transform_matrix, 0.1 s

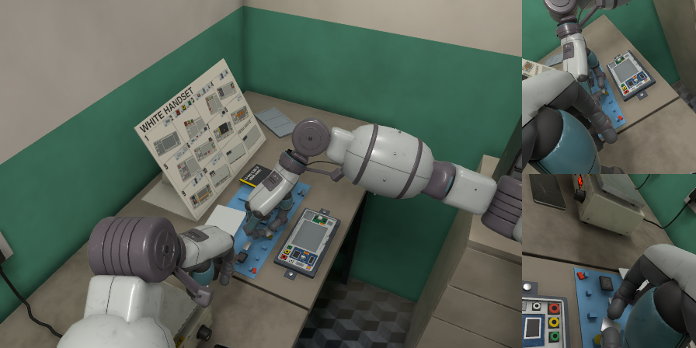R 664 -438 33, 3 5 -100, 49 87 5, 3, tips 24 41 133, 27 74 136, 9 55 81. L 641 -190 154, 0 0 -100, -2 100 0, 30, tips 21 -33 153, 30 -83 155, 6 -83 154. Base. Camera 368 145 786, 35 -66 -66, -88 -47 0
right matrix: -0.871 0.490 0.030 0.664 0.491 0.870 0.046 -0.438 -0.003 0.054 -0.999 0.033; gripper: 0.003; thumb: 0.024 0.041 0.133; index: 0.027 0.074 0.136; middle: 0.009 0.055 0.081
left matrix: -1.000 -0.022 -0.002 0.641 -0.022 1.000 -0.003 -0.190 0.002 -0.003 -1.000 0.154; gripper: 0.030; thumb: 0.021 -0.033 0.153; index: 0.030 -0.083 0.155; middle: 0.006 -0.083 0.154
base: 0.000 0.000 0.000

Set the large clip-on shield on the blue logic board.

right matrix: -0.778 0.628 0.035 0.652 0.628 0.777 0.044 -0.437 0.000 0.056 -0.998 0.032; gripper: 0.000; thumb: 0.025 0.044 0.132; index: 0.028 0.071 0.133; middle: 0.009 0.054 0.082
left matrix: -1.000 -0.022 -0.001 0.641 -0.022 1.000 -0.002 -0.190 0.001 -0.002 -1.000 0.153; index: 0.030 -0.083 0.154
